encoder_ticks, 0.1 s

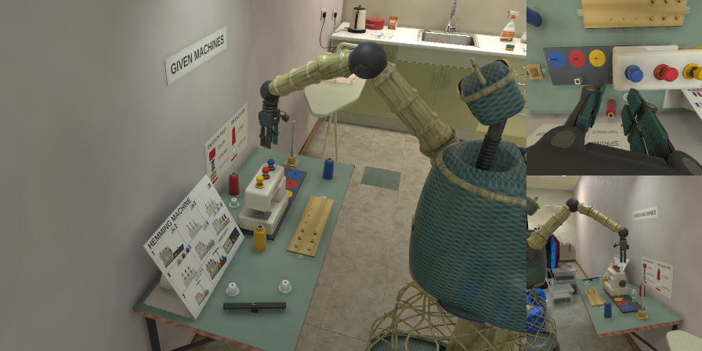R joints 139 -9 -27 89 28 -58 170, 808 -364 1071, 0 0 -100, 36 93 0, 38. Torso joints 610. Base. Camera 384 1220 1933, 23 -81 -54, -96 -28 2
3630,1949,1746,3062,2366,1383,3979,38,610,0,0,2048

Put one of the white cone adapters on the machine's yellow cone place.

3642,1946,1775,3066,2346,1389,3937,38,609,0,0,2048
